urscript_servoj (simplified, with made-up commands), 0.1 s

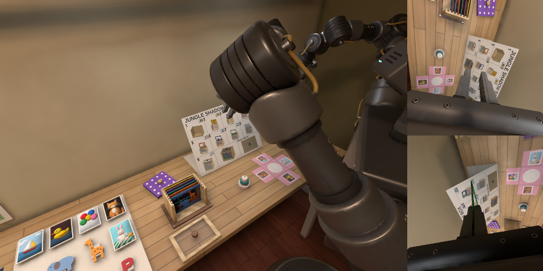R joints -2 126 32 125 -61 23 81, 450 -391 374, 51 10 -85, -82 35 -45, 1. L joints 140 9 -100 99 -70 23 74, 513 17 393, 42 -16 -90, 83 -34 45, 18. Torso joints 661. Base. Camera 202 577 721, 50 -67 -55, -82 -57 -5
right: servoj([-0.0433, 2.2023, 0.5633, 2.1800, -1.0731, 0.3985, 1.4216])
right: rq_move(252)
left: servoj([2.4441, 0.1658, -1.7507, 1.7327, -1.2185, 0.4053, 1.2873])
left: rq_move(213)
set_torso([0.661])
set_base([0.000, 0.000, 0.0000])

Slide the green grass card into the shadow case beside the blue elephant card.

right: servoj([-0.0867, 2.2980, 0.6564, 2.2873, -0.9887, 0.3617, 1.6338])
right: rq_move(255)
left: servoj([2.4742, 0.0812, -1.7110, 1.7207, -1.2101, 0.4052, 1.3705])
set_base([0.000, 0.000, 0.0001])
